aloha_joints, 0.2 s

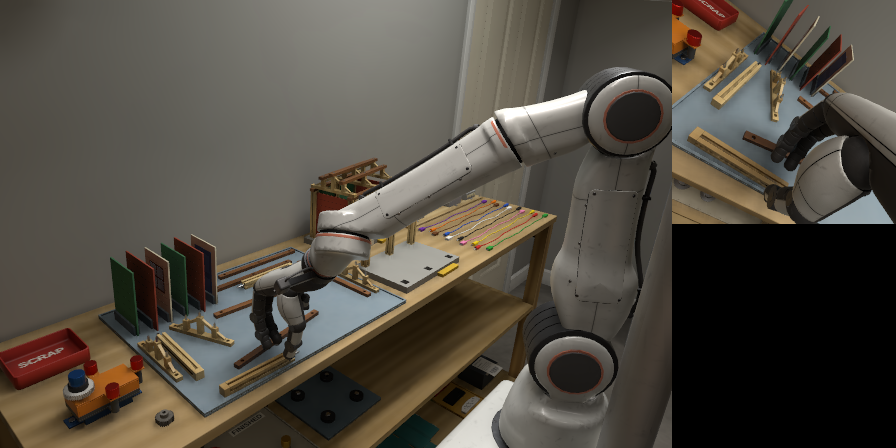R joints -30 -6 133 -52 31 60, 501 191 55, 0 0 -100, 100 -4 0, 30, tips 21 41 177, 33 92 178, 8 92 178, -14 57 94, -30 56 84. Torso joints 468. Base. Camera -113 726 616, 63 -69 -36, -73 -68 4
[-0.516, -0.102, 2.325, -0.910, 0.549, 1.039, 0.22, 0.021, 0.041, 0.177, 0.033, 0.092, 0.178, 0.008, 0.092, 0.178, -0.014, 0.057, 0.094, -0.030, 0.056, 0.084, 0.468, 0.000, 0.000, 0.000]

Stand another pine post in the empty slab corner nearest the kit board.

[-0.510, -0.103, 2.328, -0.908, 0.542, 1.037, 0.22, 0.022, 0.040, 0.177, 0.033, 0.092, 0.178, 0.008, 0.092, 0.178, -0.014, 0.057, 0.094, -0.031, 0.056, 0.085, 0.468, 0.000, 0.000, 0.000]
